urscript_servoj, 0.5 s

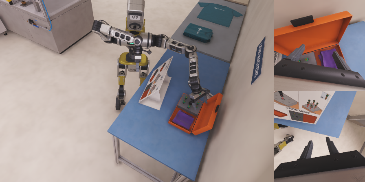R joints 137 8 -105 97 -64 74 -12, 400 42 333, 34 5 -94, 94 8 34, 44. L joints 108 53 -118 62 -105 65 47, 605 526 204, 39 43 -82, 57 -81 -15, 94. Torso joints 455. Base. Camera 1326 29 1218, -63 2 -78, -4 100 6
servoj([2.3894, 0.1479, -1.8352, 1.6928, -1.1122, 1.2938, -0.2174]) # right
rq_move(152) # right
servoj([1.8879, 0.9211, -2.0533, 1.0865, -1.8337, 1.1315, 0.8267]) # left
rq_move(38) # left
set_torso([0.455])
set_base([0.000, 0.000, 0.0000])

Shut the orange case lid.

servoj([1.8991, 0.8860, -2.0911, 0.9945, -2.1102, 1.1345, 1.3088]) # left
set_base([0.000, 0.000, 0.0001])
